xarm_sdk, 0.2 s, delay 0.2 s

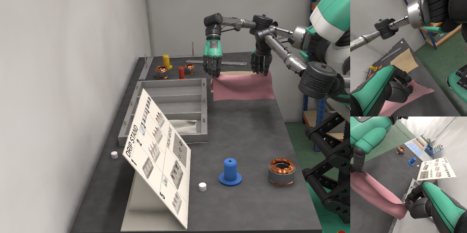R 568 -156 177, 4 0 -100, 20 98 1, 0, tips 16 50 120, 19 61 126, 3 55 124, -12 52 122, -28 54 109. L 375 -105 168, 0 0 -100, 20 98 0, 0, tips 19 -48 120, 24 -61 126, 5 -60 125, -13 -53 122, -28 -55 109. Base. Camera 928 1461 845, -9 -88 -46, -99 14 -7
right.set_servo_cartesian([568.2, -155.5, 176.7, 179.7, 2.4, 168.4])
right.set_gripper_position(0)
right.move_thumb(16.3, 50.4, 119.7)
right.move_index(18.9, 60.7, 126.0)
right.move_middle(3.4, 55.1, 124.4)
right.move_ring(-12.5, 51.9, 121.6)
right.move_little(-27.9, 53.5, 108.9)
left.set_servo_cartesian([375.4, -104.8, 167.7, 179.9, 0.0, 168.2])
left.set_gripper_position(0)
left.move_thumb(18.5, -47.5, 120.5)
left.move_index(23.6, -61.1, 126.4)
left.move_middle(4.6, -59.8, 125.4)
left.move_ring(-12.6, -53.3, 121.6)
left.move_little(-28.0, -54.5, 109.1)
base.move(0.0, 0.0, 0.0)

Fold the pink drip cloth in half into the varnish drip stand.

right.set_servo_cartesian([604.9, -157.5, 197.2, 179.2, 7.1, 168.4])
right.move_thumb(19.1, 69.7, 108.4)
right.move_index(19.6, 38.5, 117.0)
right.move_middle(4.4, 48.1, 121.2)
right.move_ring(-12.5, 52.3, 121.6)
right.move_little(-27.8, 53.5, 108.9)
left.set_servo_cartesian([411.1, -106.8, 182.4, 180.0, 0.4, 168.6])
left.move_thumb(19.2, -69.7, 108.3)
left.move_index(20.1, -39.6, 117.8)
left.move_middle(4.5, -50.5, 120.9)
left.move_ring(-12.6, -53.9, 121.6)
